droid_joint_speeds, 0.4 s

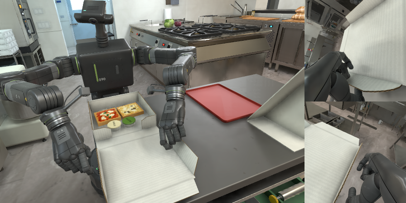R joints 109 32 -91 67 85 -53 41, 727 -147 884, 0 32 -95, 100 4 2, 28, tips 16 17 107, 17 77 108, 6 44 74, -10 40 66, -21 39 59. L joints 110 25 -93 64 84 -50 -12, 740 110 880, 28 17 -94, -65 75 -6, 28, tips 16 -17 106, 16 -77 107, 6 -44 74, -10 -40 66, -21 -39 59. Torso joints 145. Base. Camera 1168 -99 1279, -85 28 -46, 34 94 -6

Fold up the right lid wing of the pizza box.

[-0.09, -0.05, -0.10, 0.04, -0.12, 0.16, 0.19, 0.71, 0.000, 0.000, 0.000, 0.000, 0.000, 0.000, 0.000, 0.000, 0.000, 0.000, 0.000, 0.000, 0.000, 0.000, 0.000, -0.02, -0.15, -0.06, -0.13, 0.02, -0.15, -0.49, 0.71, 0.000, 0.000, 0.000, 0.000, 0.000, 0.000, 0.000, 0.000, 0.000, 0.000, 0.000, 0.000, 0.000, 0.000, 0.000, 0.002, 0.000, 0.000, 0.000]
